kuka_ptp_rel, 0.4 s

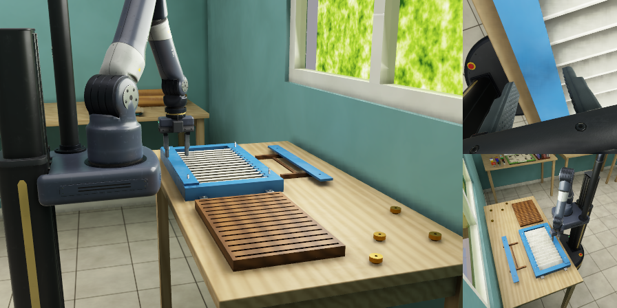R joints -50 37 115 1 28 -39, 269 255 56, 0 0 -100, 100 -1 0, 54. Torso joints 552. Base. Camera 4 -1312 448, 27 93 -24, 96 -28 0

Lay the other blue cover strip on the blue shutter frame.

PTP_REL {A1 -0.03, A2 -0.06, A3 0.02, A4 0.00, A5 0.04, A6 0.02}
SET_torso({t1 17.1})
